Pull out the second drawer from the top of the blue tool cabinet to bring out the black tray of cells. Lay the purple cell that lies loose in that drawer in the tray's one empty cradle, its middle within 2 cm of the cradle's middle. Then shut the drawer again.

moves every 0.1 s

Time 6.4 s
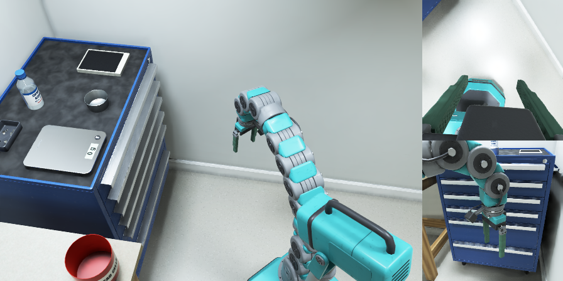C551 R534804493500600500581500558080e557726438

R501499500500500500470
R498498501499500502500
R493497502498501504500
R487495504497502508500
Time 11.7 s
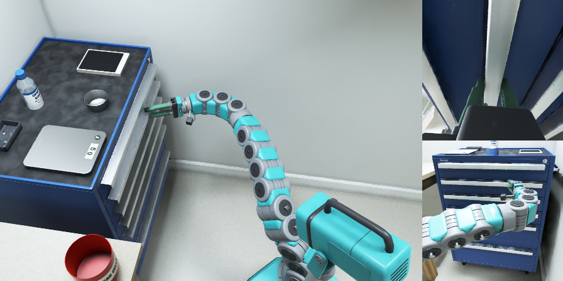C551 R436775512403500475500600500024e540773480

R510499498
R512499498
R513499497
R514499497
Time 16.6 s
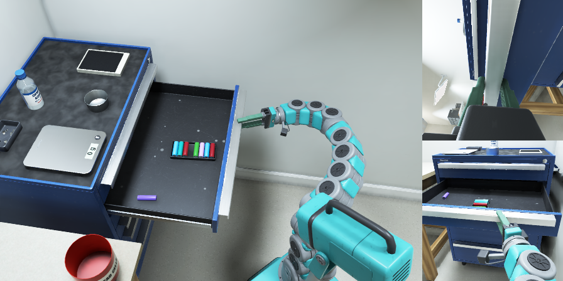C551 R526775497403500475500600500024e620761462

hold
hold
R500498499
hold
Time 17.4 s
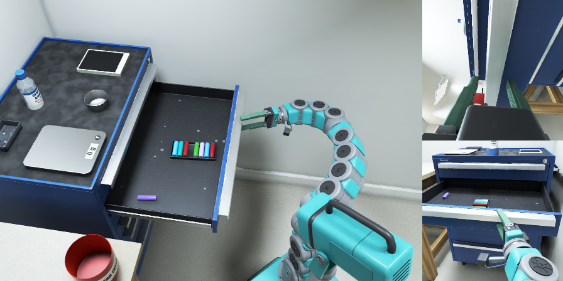C551 R529775498403500475500600500046e621761461

R521499500
R518499500
R512500500
R506500499
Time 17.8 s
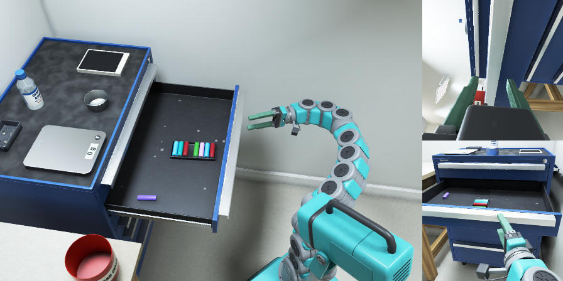C551 R537775498403500476500600500046e625762460

hold
hold
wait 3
R500498498
hold
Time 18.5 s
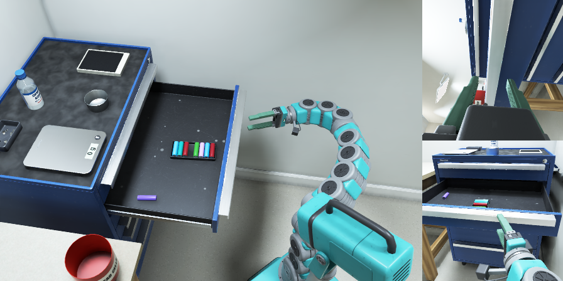C551 R537775498403500475500600500046e626762460

hold
hold
R499496499
R499490499e500492500
R500483499e501484499
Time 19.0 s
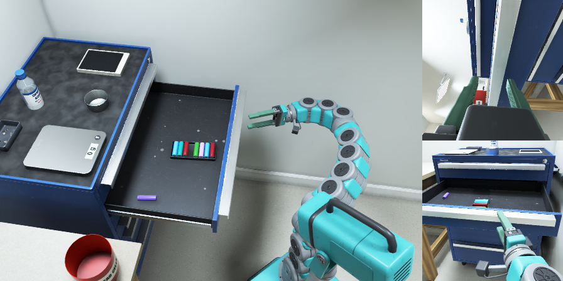C551 R537771498403499475499600500046e625760460

R501483499e501486499
R500487499e501493500
R499487499e501488501
R500489499e501486501
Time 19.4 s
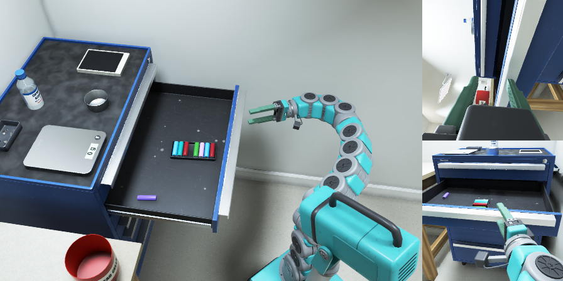C551 R537766498403500475500600500046e625754460

hold
hold
R498497499501501497500
R496494498502502494500
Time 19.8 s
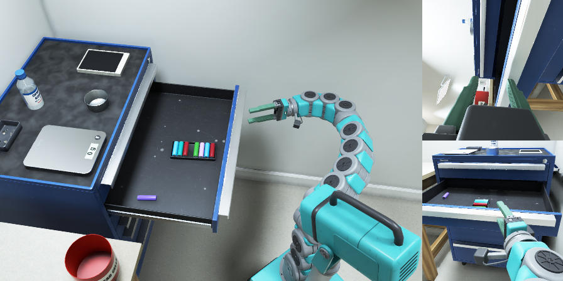C551 R537765498403501476501600500046e625751459

R495492498503504490500
R493491499504505486500
R492489500505506484500
R491489500505506483500
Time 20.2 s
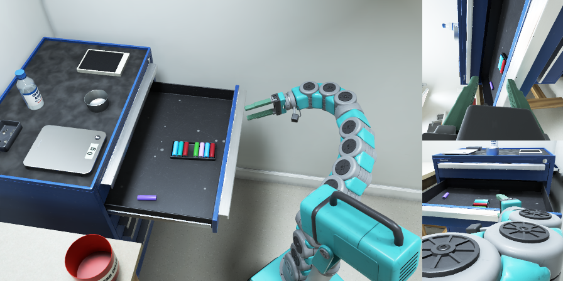C551 R534761498404522483521598505046e620738453

R491489499505506483500
R491488498505507483500
R487489495505507483500
R481492492505506483500
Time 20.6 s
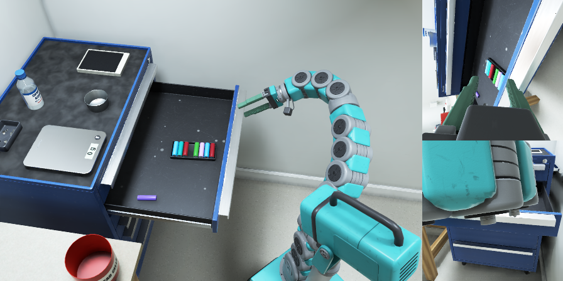C551 R528756496414551495550586508046e608722443

R470496485505506484500
R462499478505506486500
R458501474504504488500
R456502474504504489534
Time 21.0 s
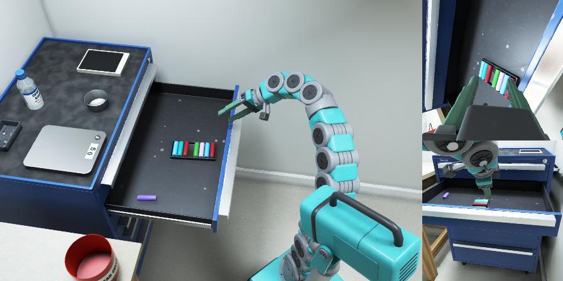C551 R510756488427568505568572509046e589711430

R456503473503504490500
R456503472503503491500
R456503473503503491500
R457503473503504491500
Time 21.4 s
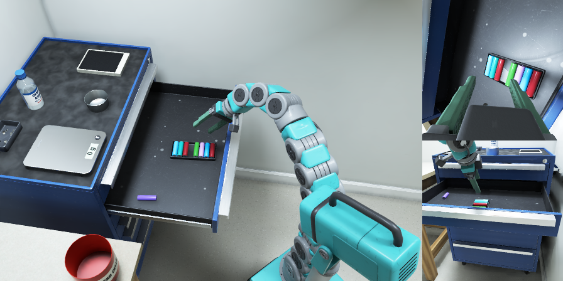C551 R490758476440579512580560508060e567708417

R456503473503504491500
R457503473503503491500
R457503473503503491500
R458503473503503491500
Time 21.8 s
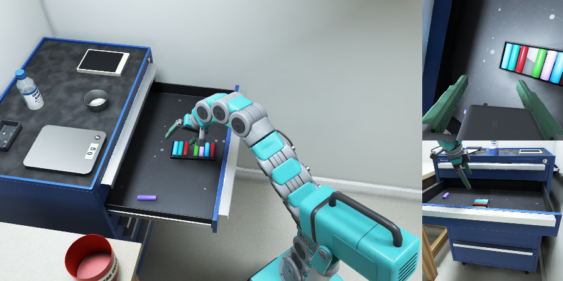C551 R470760464454587520589546505080e546711408

R458505473502503491500
R460507471502503491500
R466509465503503492500
R473513460502503492500
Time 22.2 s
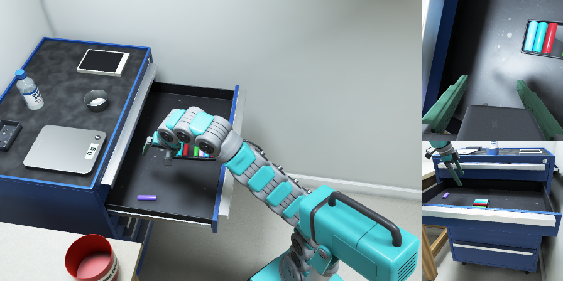C551 R452764449469591526595532502080e528718407

R483516456502502492500
R490521455501502493500
R495520454501503494500e484509470
R496518458501502494500e485505469
